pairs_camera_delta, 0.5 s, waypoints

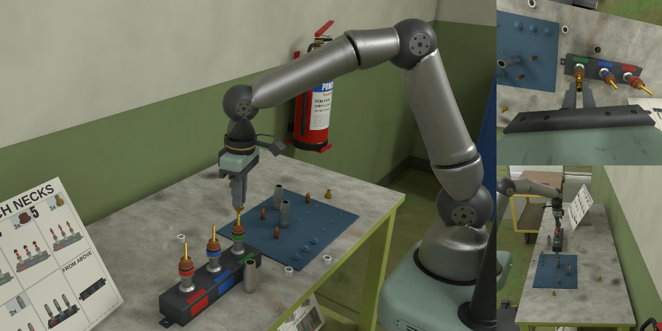R -21 76 1058, -3 91 42, -39 38 -84, 11. Base. Camera 1525, 2 -91 -42

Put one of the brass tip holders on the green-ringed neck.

position x=-1 y=+31 z=+15 grip=-11 | base forward=+0 left=+0 turn_left=+0.0
